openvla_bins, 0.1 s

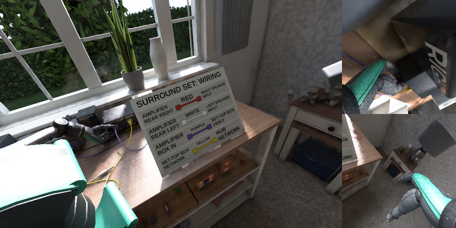R 374 65 266, 16 81 56, 70 -49 51, 96, tips 15 -12 123, 21 106 124, 4 106 125, -13 107 122, -28 104 102. L -300 77 704, 83 -32 45, -3 -84 -54, 11, tips 16 -35 124, 24 -62 126, 7 -61 125, -10 -43 57, -22 -42 51. Base. Head 46 25. Camera 460, -17 -81 -56

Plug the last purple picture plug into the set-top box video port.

128 128 128 128 128 128 255 128 128 128 128 128 128 128 128 128 128 128 128 128 128 128 128 128 128 128 128 128 0 128 129 128 128 128 128 128 128 128 128 128 129 128 128 129 128 128 128 128 128
